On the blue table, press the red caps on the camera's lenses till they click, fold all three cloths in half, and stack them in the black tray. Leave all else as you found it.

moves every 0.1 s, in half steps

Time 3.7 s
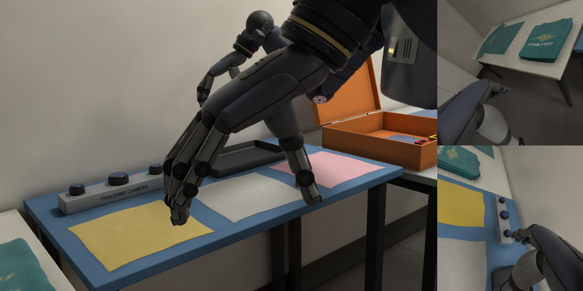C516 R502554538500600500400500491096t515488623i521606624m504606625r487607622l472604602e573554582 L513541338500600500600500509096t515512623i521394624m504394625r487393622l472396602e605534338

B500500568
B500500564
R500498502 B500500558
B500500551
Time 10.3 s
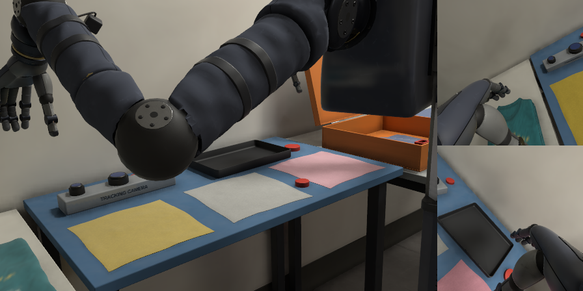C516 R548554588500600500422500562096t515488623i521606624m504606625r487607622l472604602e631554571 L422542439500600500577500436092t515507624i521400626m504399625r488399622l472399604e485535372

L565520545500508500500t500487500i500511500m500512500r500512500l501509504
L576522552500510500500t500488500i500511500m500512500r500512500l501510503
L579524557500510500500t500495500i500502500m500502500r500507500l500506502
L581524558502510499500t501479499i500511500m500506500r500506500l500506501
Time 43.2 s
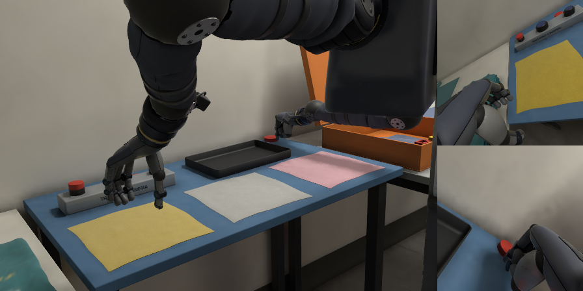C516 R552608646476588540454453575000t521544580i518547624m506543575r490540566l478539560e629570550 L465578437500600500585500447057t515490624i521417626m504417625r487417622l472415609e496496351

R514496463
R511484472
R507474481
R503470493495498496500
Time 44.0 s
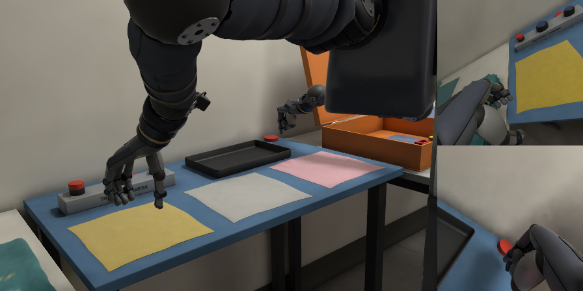C516 R554600640483595527448468579000t521544580i518547624m506543575r490540566l478539560e637563556 L465578437500600500585500447057t515490624i521417626m504417625r487417622l472415609e496496351

R494486509469494481500
R493486507472492482500
R496488505476494484500
R498490504483496487500
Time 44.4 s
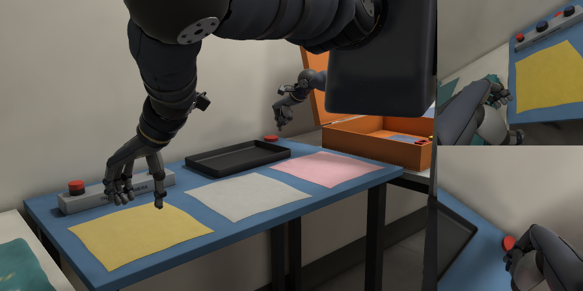C516 R553597641495600506442492581000t521544580i518547624m506543575r490540566l478539560e634554569 L465578437500600500585500447057t515490624i521417626m504417625r487417622l472415609e496496351

R497494502490498492500
R498498501
hold
hold
hold
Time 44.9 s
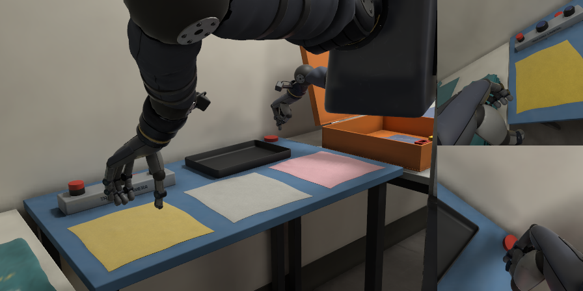C516 R553597641499600502441498581000t521544580i518547624m506543575r490540566l478539560e632552572 L465578437500600500585500447057t515490624i521417626m504417625r487417622l472415609e496496351

Rt500501504i499506502m500500501
Rt499497520i498522505m500502515r500499508l500499502
Rt496478540i499538504m498516537r499505532l501499519
Rt495450538i503545500m498549546r498536553l498516542
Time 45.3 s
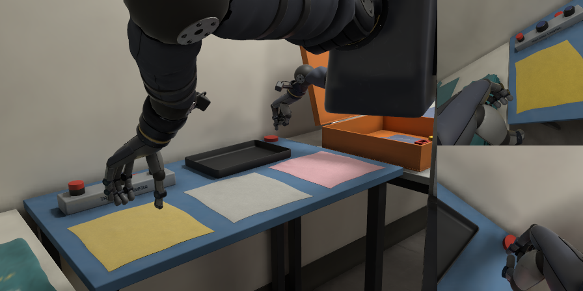C516 R553597641499600502441498581013t519534611i516575629m505550602r490540588l479536572e632552572 L465578437500600500585500447057t515490624i521417626m504417625r487417622l472415609e496496351

Rt495448522i504539496m498558533r497564544l494551544
Ri504523495m500539513r498560521l494562523
Rt499485498m501520501r500530502l496546501
Rm500509500r500512498l500520494
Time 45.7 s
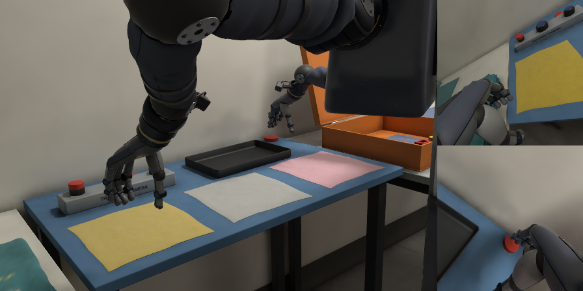C516 R553597641499600502441498581096t515489623i520602625m504602626r487602622l471598606e632552572 L465578437500600500585500447057t515490624i521417626m504417625r487417622l472415609e496496351

Ri501504499l500509496
hold
Rt500508501i501499500m500497499r500496500l500497502
R501500502504500502500t500509502i500495501m500495500r501494500
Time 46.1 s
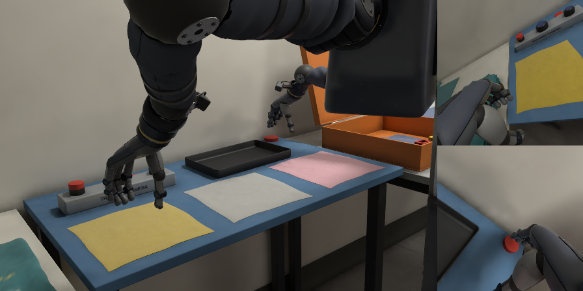C516 R553597641499600502441497581096t515492624i521601626m504604625r487604621l472600605e632552572 L465578437500600500585500447057t515490624i521417626m504417625r487417622l472415609e496496351

R499498503509502506500t500508501r501494500l500496502
R499500506516504511500t500506500i500500499m500495500r500494500l500495502
R498500508521504515500i500503498m500495500r500494500l500495502
R499502510525506517500t500504500i500504498m500495500r500494500l500495502
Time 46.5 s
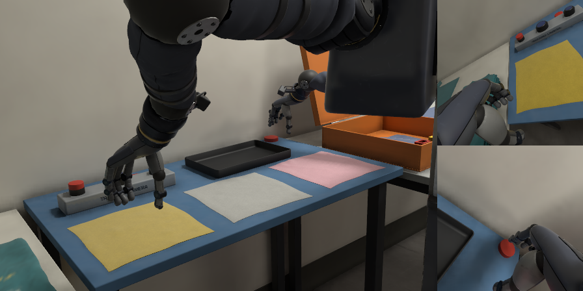C516 R552596643490598516444481581081t515500624i521595627m504598625r488596621l473591609e634555567 L465578437500600500585500447057t515490624i521417626m504417625r487417622l472415609e496496351

R497500511528506518500t500505500m500495500r500494500l500494501
R496502512527506516500t500505500m500495500r500494500l500496500
R495504515524506516500t500505500i500509498m500495500r500494500l500497500
R492510521519504512500t500505500m500495500r500494500l499501499
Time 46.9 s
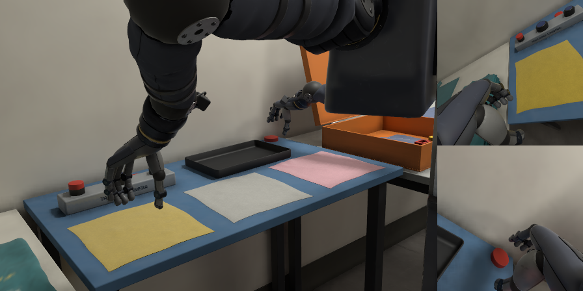C516 R551597647479592534451460578074t515505624i521598627m504592625r488589621l474583611e633563558 L465578437500600500585500447057t515490624i521417626m504417625r487417622l472415609e496496351

R489514531513504509500t500505500m500495500r500494500l499503498
R483516541508502505500t500504500m500495500r500495500l499504498
R482518547t500504500m500495500r500495500l499508498
R483520544t500504500m500495500r500495500
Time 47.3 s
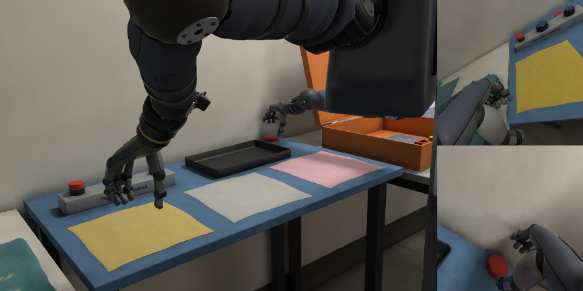C516 R547601656477589539453455576068t515511624i521601626m504586625r488582621l473586610e626565560 L465578437500600500585500447057t515490624i521417626m504417625r487417622l472415609e496496351

R486520537t500504500m500495500r500495500
R491520527t500504500m500495500r500495500
R491526520t500504500m500495500r500495500
R492532514m500495500r500495500
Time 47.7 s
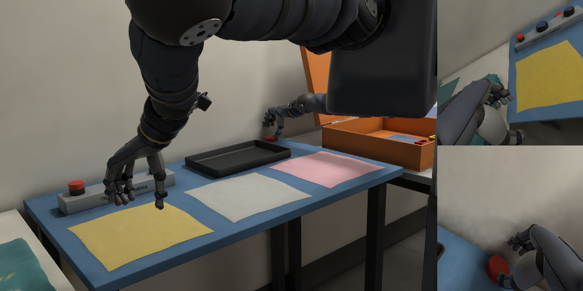C516 R546604660476589540454453575053t515515624i520587629m504580625r488576621l472590609e622564563 L465578436500600501585500447057t515490624i521417626m504417625r487417622l472415609e496496351

R494532513t500503500m500495500r500495500
R492524510t500503500i501517496m500495500r500495500
Rm500495500r500496500
Rt500503500m500495500r500496500
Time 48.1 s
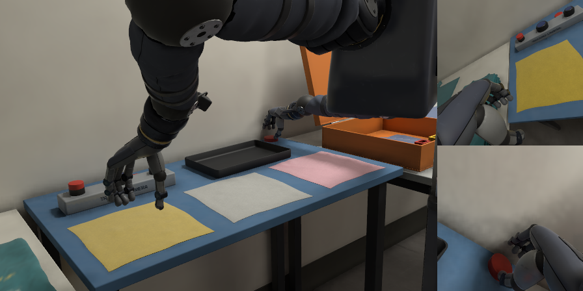C516 R547605659476588540454453575047t515518624i519588629m504573625r488570621l472590609e621564563 L465578436500600501585501447057t515490624i521417626m504417625r487417622l472415609e496496351

Rm500495500r500496500
R494520513t500502500m500495500r500496500
R495514510t500502501m500495500r500496500
R498502504m500495500r500496500
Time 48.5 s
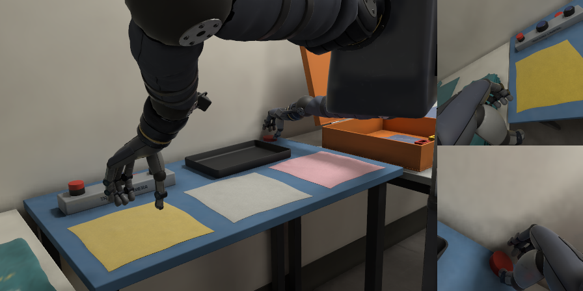C516 R547606659476589540454454575040t515522624i520587629m504567625r488565621l472590609e621565563 L465578436500600501585500448057t515490624i521417626m504417625r487417622l472415609e496496351

R502490496t500502500m500495500r500496500
R506476491t500503500m500495500r500496500
R510468486t500504500m500495500r500496500
R507474489m500495500r500496500
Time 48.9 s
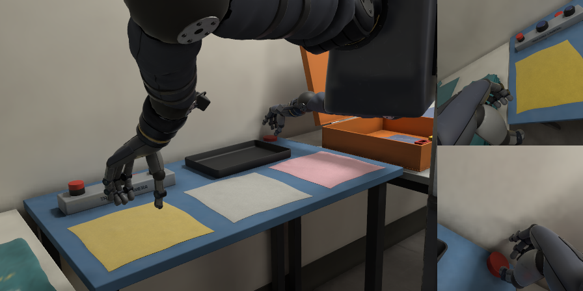C516 R548602657476589539453454576039t515526624i521599626m504561625r488560621l472590609e625564562 L465578437500600500585500448057t515490624i521417626m504417625r487417622l472415609e496496351

R503490493t500503500m500495500r500496500
R502500499t500504500m500495500r500496500 L499500503
Rm500494500r500496500
Rt500503500m500494500r500496500
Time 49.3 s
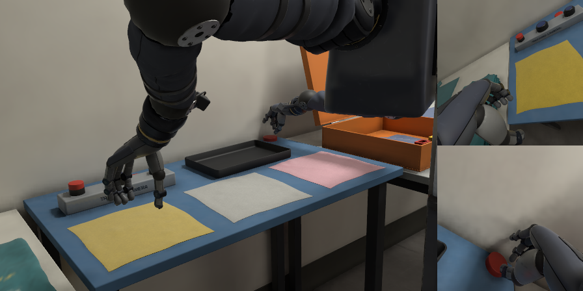C516 R548601657477589539454455576032t515530624i521601626m504554626r488555621l472590609e626564561 L465578437500600500585500448057t515490624i521417626m504417625r487417622l472415609e496496350

Rt500503500m500495500r500495500 L501500497
Rt500503500
Rt500503500
Rt500503500
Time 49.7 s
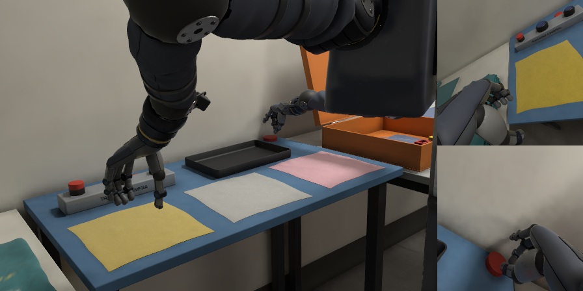C516 R549601657477589539454455576027t515534624i521601626m504550626r488551621l472590609e626564561 L465578437500600500585500447057t515490624i521417626m504417625r487417622l472415609e496495351

Rt500503500
Rt500503500
Rt500504500
Rt502504500i501505498
Rt523511497i501512496m499514505r499504502l500501500
